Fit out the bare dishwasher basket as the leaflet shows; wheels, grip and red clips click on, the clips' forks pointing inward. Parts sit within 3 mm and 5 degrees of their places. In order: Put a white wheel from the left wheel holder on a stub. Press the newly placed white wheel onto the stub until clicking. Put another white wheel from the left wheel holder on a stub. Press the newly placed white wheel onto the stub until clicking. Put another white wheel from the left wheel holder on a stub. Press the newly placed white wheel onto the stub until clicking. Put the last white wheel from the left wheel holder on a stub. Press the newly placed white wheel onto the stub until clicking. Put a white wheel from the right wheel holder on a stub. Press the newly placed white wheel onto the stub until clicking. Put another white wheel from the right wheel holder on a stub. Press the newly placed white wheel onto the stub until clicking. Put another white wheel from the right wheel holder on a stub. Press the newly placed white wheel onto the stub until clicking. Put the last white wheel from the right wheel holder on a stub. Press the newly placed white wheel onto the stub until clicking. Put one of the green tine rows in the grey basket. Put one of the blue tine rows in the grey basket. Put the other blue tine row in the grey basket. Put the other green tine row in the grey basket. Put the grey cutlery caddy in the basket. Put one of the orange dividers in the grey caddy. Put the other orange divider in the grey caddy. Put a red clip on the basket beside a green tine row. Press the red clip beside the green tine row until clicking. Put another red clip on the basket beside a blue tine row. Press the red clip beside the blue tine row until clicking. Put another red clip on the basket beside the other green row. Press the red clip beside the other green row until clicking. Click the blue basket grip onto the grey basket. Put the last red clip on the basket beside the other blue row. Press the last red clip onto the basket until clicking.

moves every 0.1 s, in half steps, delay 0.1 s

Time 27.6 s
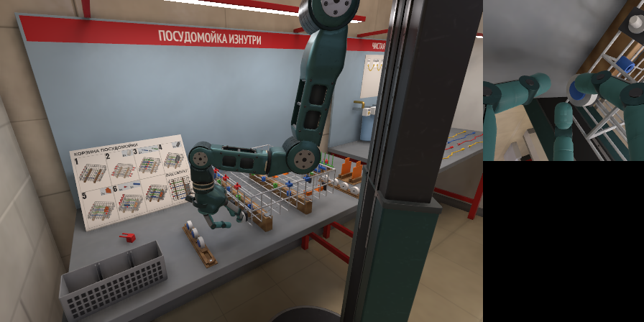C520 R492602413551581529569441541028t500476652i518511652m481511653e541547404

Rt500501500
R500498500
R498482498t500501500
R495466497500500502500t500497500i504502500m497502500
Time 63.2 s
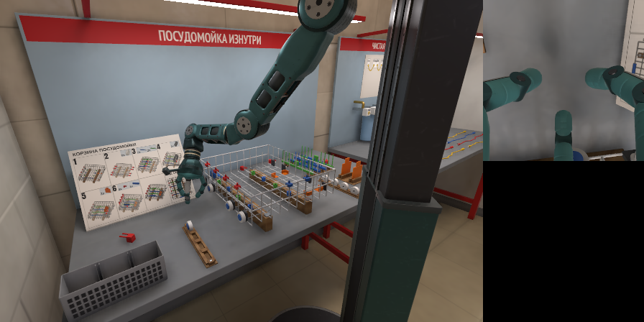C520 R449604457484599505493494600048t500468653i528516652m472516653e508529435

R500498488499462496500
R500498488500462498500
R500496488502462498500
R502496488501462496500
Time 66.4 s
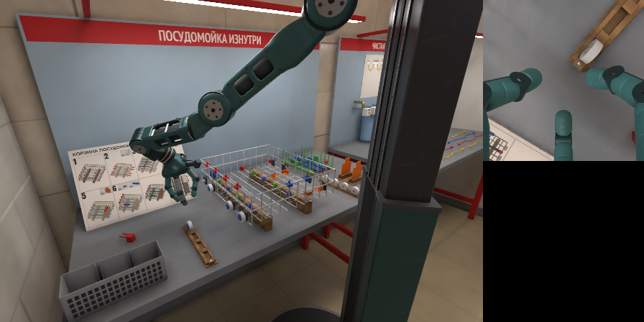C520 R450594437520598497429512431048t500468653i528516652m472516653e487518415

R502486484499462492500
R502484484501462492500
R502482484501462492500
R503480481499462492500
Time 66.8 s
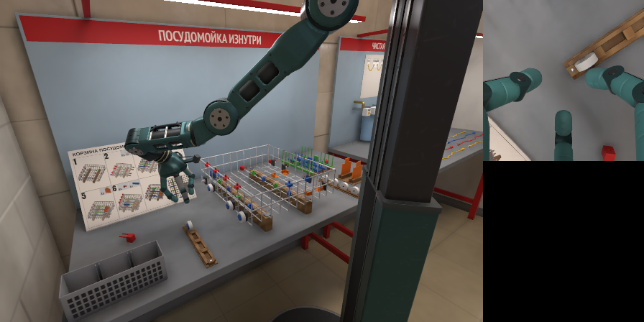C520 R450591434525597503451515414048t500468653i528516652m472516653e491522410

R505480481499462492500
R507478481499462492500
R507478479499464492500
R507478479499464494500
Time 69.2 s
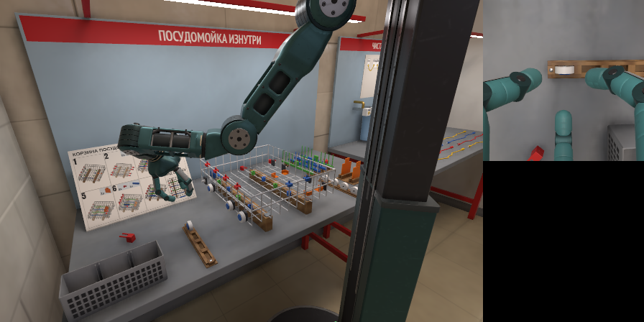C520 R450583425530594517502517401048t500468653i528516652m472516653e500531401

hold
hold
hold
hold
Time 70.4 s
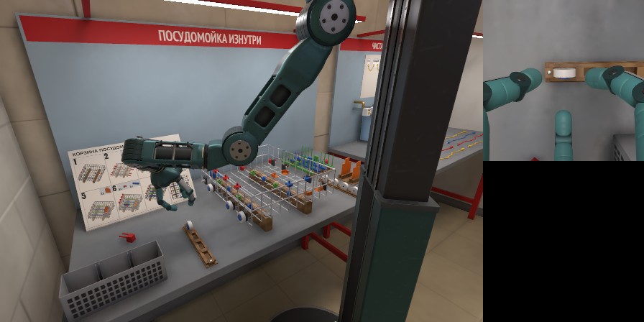C520 R451594425530594517502517402048t500468653i528516652m472516653e500542401

R502538500e500540500
R500538500e500540500
R498534500e500542500
R498522500e500538500
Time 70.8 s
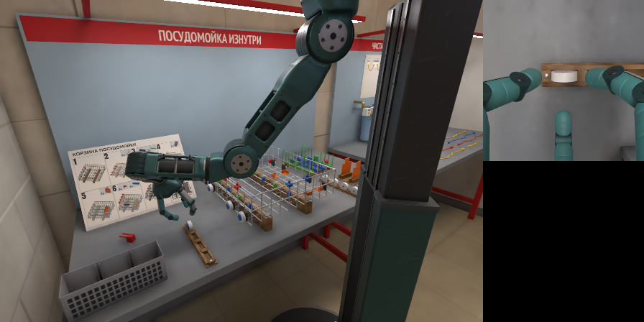C520 R451602425530594517502517402048t500468653i528516652m472516653e500551401

R500508500
hold
hold
hold
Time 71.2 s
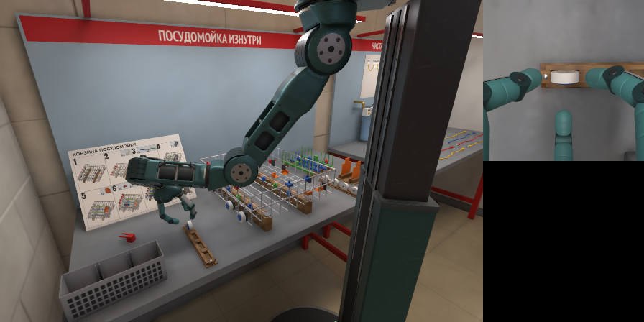C520 R451604425530594517502517402048t500468653i528516652m472516653e500553401

hold
R498522496
R495540493500498500500
R497544494
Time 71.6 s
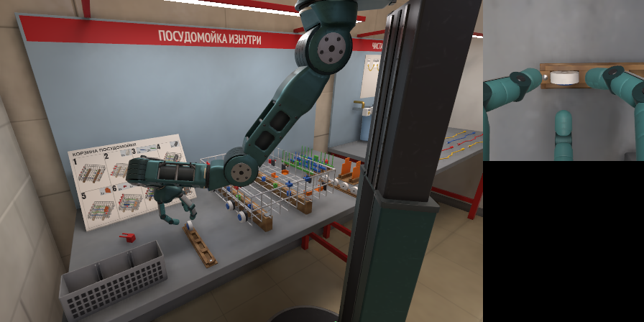C520 R451607424530594517502517402048t500468653i528516652m472516653e499553401

R498540498
R500532500
R500522500
R500512500
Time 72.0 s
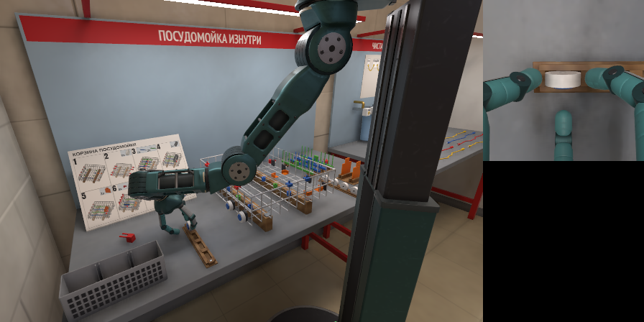C520 R450614424530594517503517402048t500468653i528516652m472516653e498552401

hold
hold
Rt500503500i498499500m503498500
Rt500505500i493496500m505497500
Rt500505500i491495500m505497500
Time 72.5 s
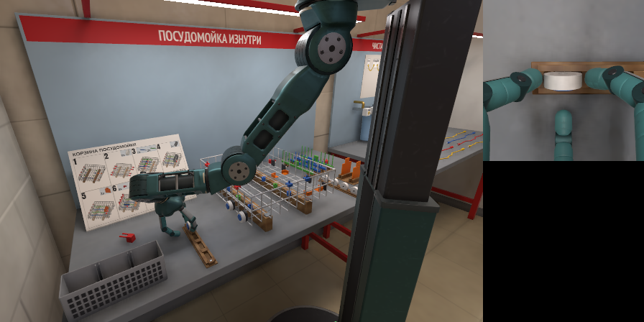C520 R450615424530594517503517402044t500470653i526515653m474515653e498552401

Rt500505500i496497500m505497500
Rt500500499i501500500m505497500
Rt500506498i493496497m506496497
Rt500511496i486492494m511494494
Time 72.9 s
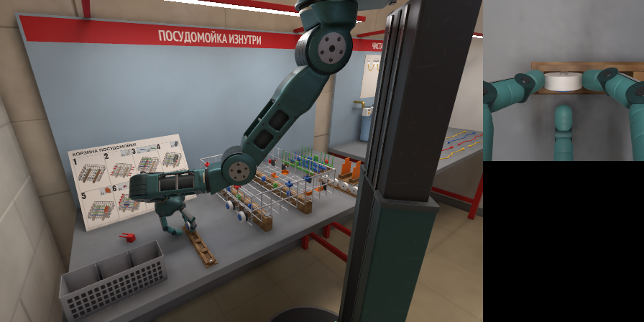C520 R450615424530594517503517402037t500472652i524514653m480511653e498552401

Rt500515495i481489491m514492492
R500498500
R500494500
R500488500i482490492m502499500
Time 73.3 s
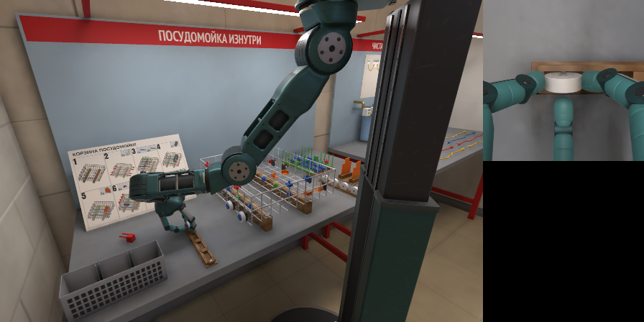C520 R450615424530594517503517402024t500473652i523513652m493504645e499552401

R500480500
R500472500
R500468500
R500472500
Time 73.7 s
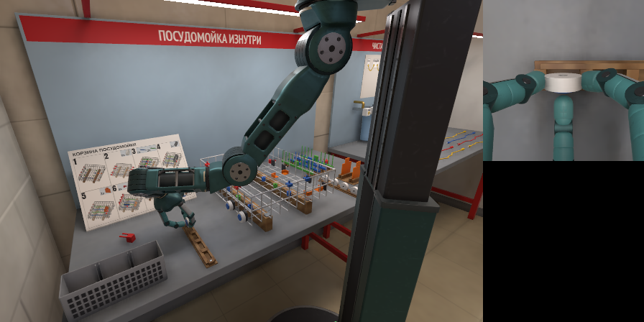C520 R450609424530594517503517402024t500473652i523513652m493504646e499553401

R500482500
R500494500500500500500
hold
hold
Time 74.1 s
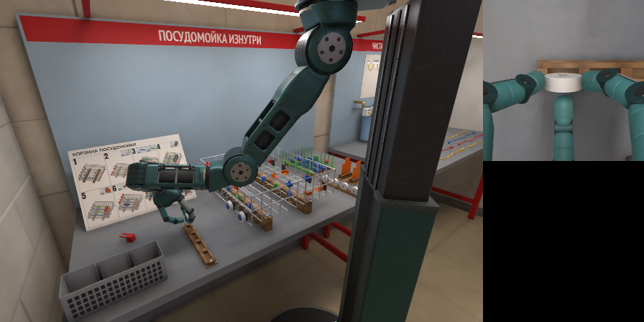C520 R450607424530594517503517402024t500473652i523513652m493504646e500553401

R499496536504500501500
R499492573509500505500
R500490597509500507500
R499490603511500507500
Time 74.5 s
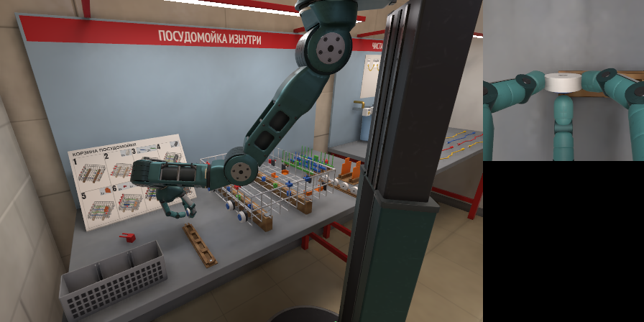C520 R450606436527594521503521402024t500473652i523513652m493504646e501554405

R498488607511500507500
R500490607511500507500
R500490609513500506500
R502490607513500506500
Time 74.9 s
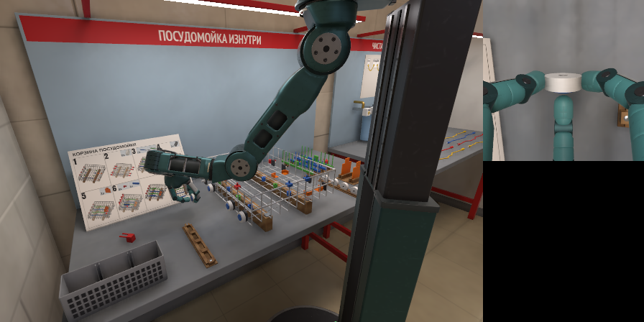C520 R450604459523593529501529404024t500473652i523513652m493504646e502554413

R502492607513498508500
R503496604511498509500
R506498592511500507500
R505500572509500507500
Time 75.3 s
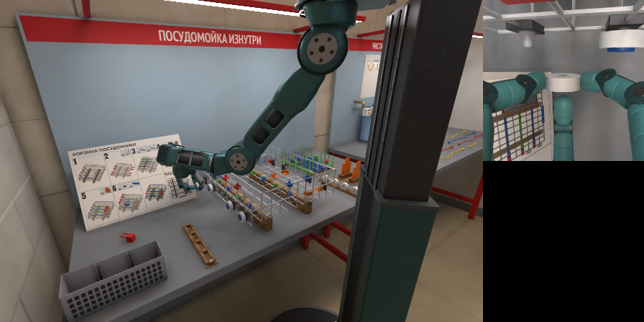C520 R451603481518592536500536407023t500473652i522513652m493504646e502552422

R503502540
R500500514
hold
hold
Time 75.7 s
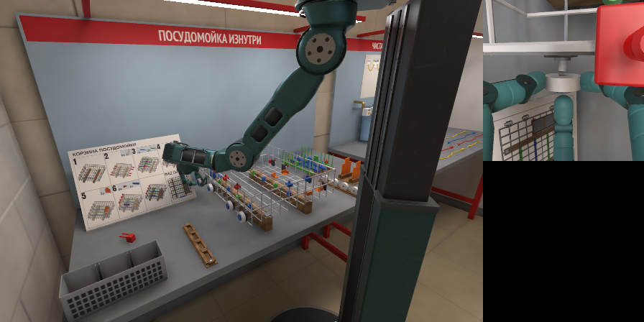C520 R451603487516591538499538408023t500473652i522513652m493504646e502552424

R502500500500502502500
R504498503501504504500
R507498505
R506500503
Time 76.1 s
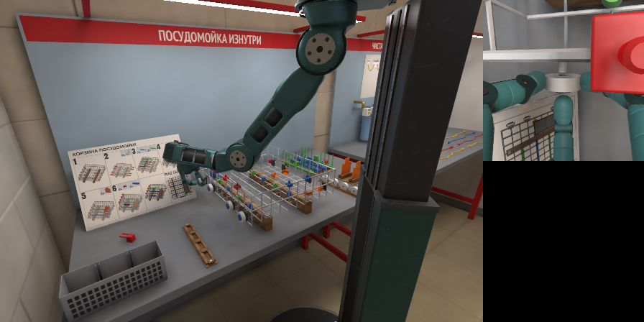C520 R451603487515591538497539408023t500473652i522513652m493504646e503552424

R506500501
R508500503
R509502505
R511502505
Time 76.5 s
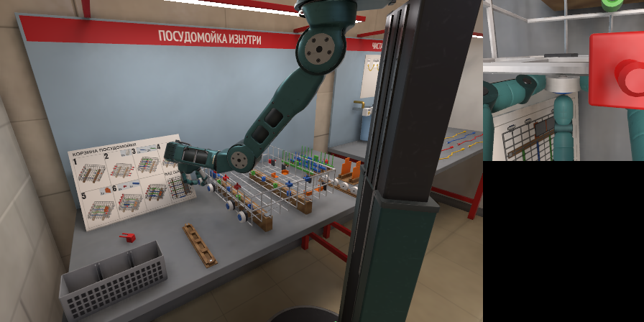C520 R452603487515591538497539408023t500473652i522513652m493504646e504553424

R511502505503502494500
R509504505506506487500
R507504505510506483500
R506504503510506483500
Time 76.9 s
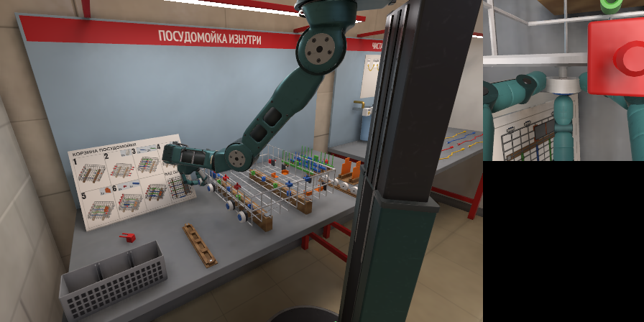C520 R452603487522589541498542409023t500474652i522512652m493504646e500550424

R509502505506504487500
hold
hold
R502500500
